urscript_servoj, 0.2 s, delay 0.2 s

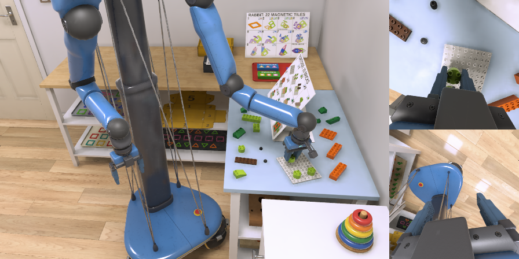R joints -2 -42 128 0 -86 2, 180 -212 863, 0 0 -100, 0 -100 0, 94. L joints 21 17 68 -10 -96 139, 448 400 821, -24 9 -97, 34 94 0, 30. Torso joints 775. Base. Camera 1100 -466 1756, -68 42 -60, 55 83 -5
servoj([-0.0346, -0.7311, 2.2360, -0.0001, -1.5052, 0.0347]) # right
rq_move(0) # right
servoj([0.3713, 0.2880, 1.1946, -0.1721, -1.6745, 2.4173]) # left
rq_move(173) # left
set_torso([0.775])
set_base([0.000, 0.000, 0.0000])

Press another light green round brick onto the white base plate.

servoj([-0.0355, -0.7309, 2.2359, -0.0001, -1.5055, 0.0355]) # right
servoj([0.3698, 0.2969, 1.1399, -0.1716, -1.6291, 2.4260]) # left
rq_move(255) # left
